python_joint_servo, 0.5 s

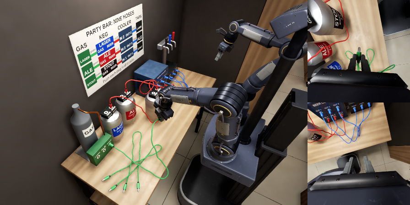R joints 44 -30 22 108 -4 78 -13, 276 -332 1163, 25 -5 -97, -21 -98 0, 31. L joints -3 9 5 115 -20 48 -96, 414 193 996, 19 -13 -97, -90 38 -23, 14. Torso joints 499. Base. Camera 106 814 1759, 36 -64 -68, -86 -50 1
right.servo_j([0.761, -0.531, 0.381, 1.881, -0.074, 1.364, -0.227])
right.gripper.move(0.031)
left.servo_j([-0.044, 0.158, 0.083, 2.004, -0.343, 0.840, -1.677])
left.gripper.move(0.014)
torso.move(0.499)
base.move(0.000, 0.000, 0.000)

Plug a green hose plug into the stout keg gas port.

left.servo_j([-0.131, 0.103, 0.134, 2.034, -0.575, 0.858, -1.743])
left.gripper.move(0.000)
